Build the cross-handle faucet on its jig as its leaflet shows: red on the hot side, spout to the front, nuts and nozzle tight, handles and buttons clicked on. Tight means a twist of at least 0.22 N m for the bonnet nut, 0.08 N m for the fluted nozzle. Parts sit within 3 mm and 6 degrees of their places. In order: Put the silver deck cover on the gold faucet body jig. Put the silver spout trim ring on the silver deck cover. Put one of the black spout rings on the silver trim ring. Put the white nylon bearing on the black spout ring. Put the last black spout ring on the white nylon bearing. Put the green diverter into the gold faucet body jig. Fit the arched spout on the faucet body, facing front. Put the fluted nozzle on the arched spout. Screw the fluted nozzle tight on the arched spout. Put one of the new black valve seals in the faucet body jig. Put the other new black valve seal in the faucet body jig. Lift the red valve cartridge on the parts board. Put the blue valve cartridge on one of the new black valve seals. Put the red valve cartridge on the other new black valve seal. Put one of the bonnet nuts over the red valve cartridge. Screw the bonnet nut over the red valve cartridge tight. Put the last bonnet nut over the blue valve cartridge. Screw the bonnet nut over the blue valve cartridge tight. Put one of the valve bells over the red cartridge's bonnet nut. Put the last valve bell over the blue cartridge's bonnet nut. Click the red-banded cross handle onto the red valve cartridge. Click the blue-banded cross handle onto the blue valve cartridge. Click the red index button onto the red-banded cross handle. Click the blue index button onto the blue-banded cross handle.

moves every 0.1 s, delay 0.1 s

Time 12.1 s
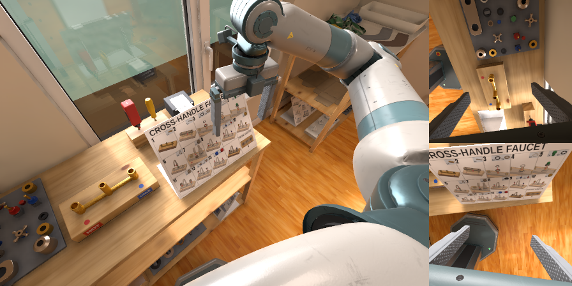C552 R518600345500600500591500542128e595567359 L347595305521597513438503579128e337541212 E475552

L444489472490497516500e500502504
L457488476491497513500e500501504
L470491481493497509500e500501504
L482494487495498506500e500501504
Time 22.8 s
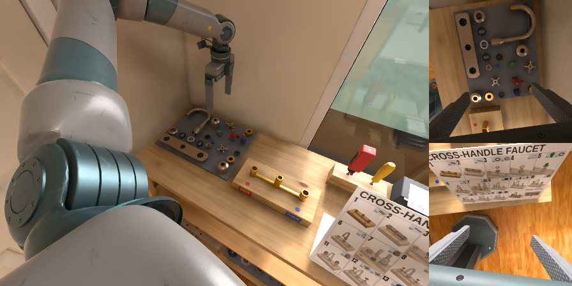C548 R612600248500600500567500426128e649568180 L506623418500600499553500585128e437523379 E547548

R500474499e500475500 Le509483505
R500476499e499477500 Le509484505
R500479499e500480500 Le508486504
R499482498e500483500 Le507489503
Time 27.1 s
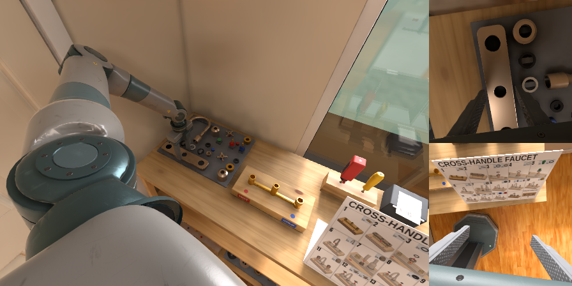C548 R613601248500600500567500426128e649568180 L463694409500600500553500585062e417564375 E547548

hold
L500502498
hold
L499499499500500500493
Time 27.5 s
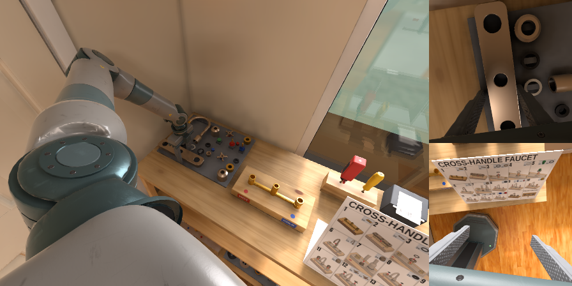C548 R613601248500600500567500426128e649568180 L463699409500600499553500585066e419566376 E547548

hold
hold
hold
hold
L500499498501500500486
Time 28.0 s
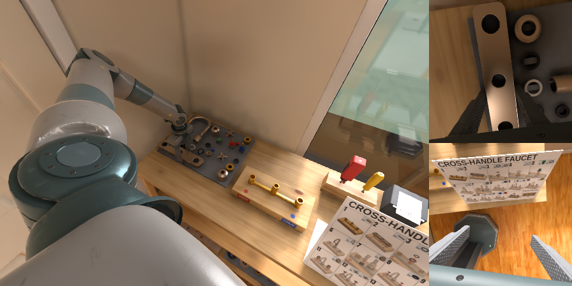C548 R613601248500600500567500426128e649568180 L463699409500600499553500585059e419566376 E547548

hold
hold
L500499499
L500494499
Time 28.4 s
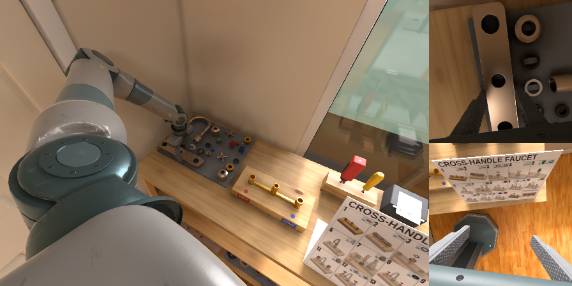C548 R613601248500600500567500426128e649568180 L463699409500600500553500585056e419566376 E547548

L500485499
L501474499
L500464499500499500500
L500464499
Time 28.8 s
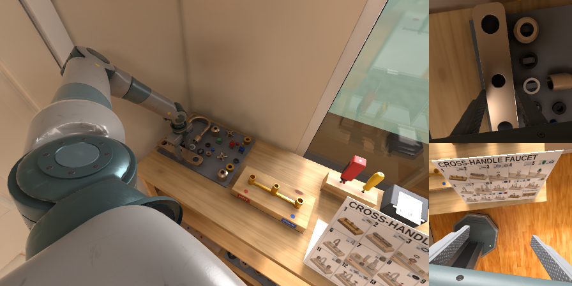C548 R613601248500600500567500426128e649568179 L463695408500600500553500585056e417564375 E547548

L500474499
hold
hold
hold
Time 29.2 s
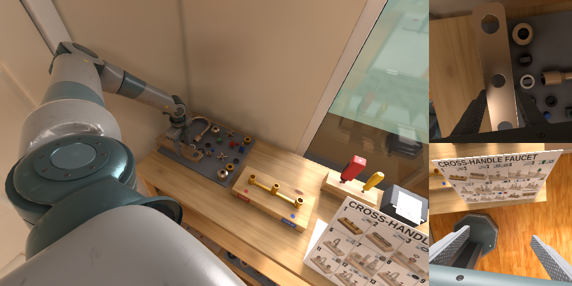C548 R613601248500600500567500426128e649568180 L463688409500600500552500585056e413561373 E547548

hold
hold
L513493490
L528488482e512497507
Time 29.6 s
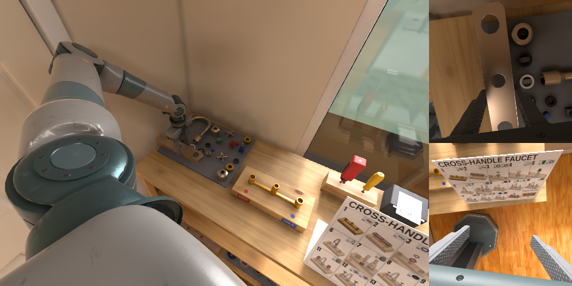C548 R613601248500600500567500426128e649568180 L463687409500600500552500585056e413561373 E547548

L547485473
L557486467
L564487463
L566488462
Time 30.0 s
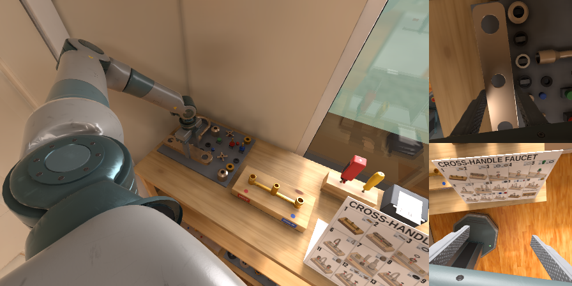C548 R613601248500600500567500426128e649568180 L477684401500600500552500585056e417560375 E547548

L567487461500501500500
L567487461e549503517
L566487461
L567487462
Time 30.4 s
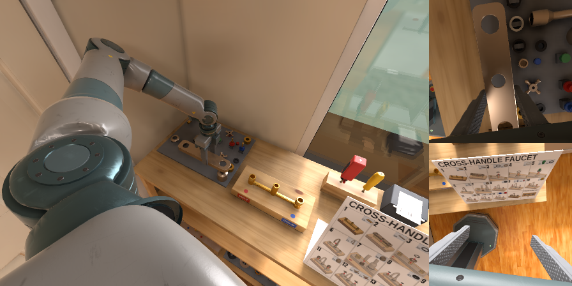C548 R612601248500600500567500426128e649568180 L495681391500600500552500585056e428561380 E547548

L566488461
L566488461e562504511
L566488461
L567487462
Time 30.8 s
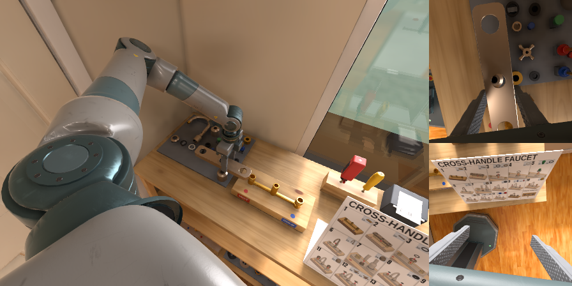C548 R612601248500600500567500426128e649568180 L515678379500600500552500585056e445562384 E547548

L567487461
L567487461
L566488461e569504496
L566488462e569502493
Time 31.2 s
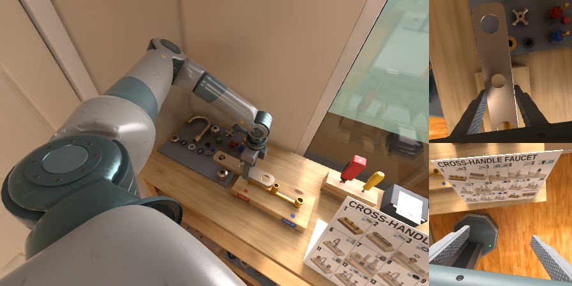C548 R612601248500600500567500426128e648568180 L536674367499600500553500585056e465564385 E547548

L577486457e573501489
R503501497 L582487455
L568491460
L554496468
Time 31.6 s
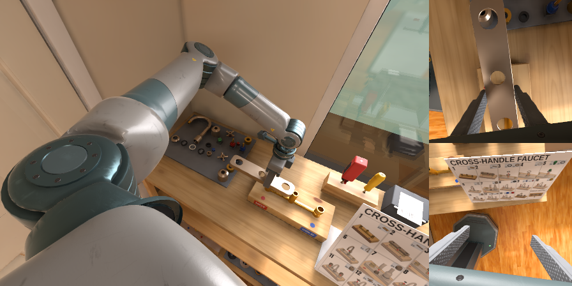C548 R613601248500600500567500426128e649568179 L556672356496600501552501585055e489564381 E547548

L533500479
L517500488
hold
hold
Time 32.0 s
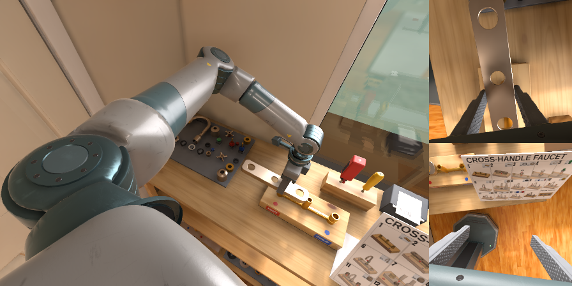C548 R612601248500600500567500426128e649568179 L567672350498600501552500586056e499566379 E547548

hold
hold
L500498498
L495497501
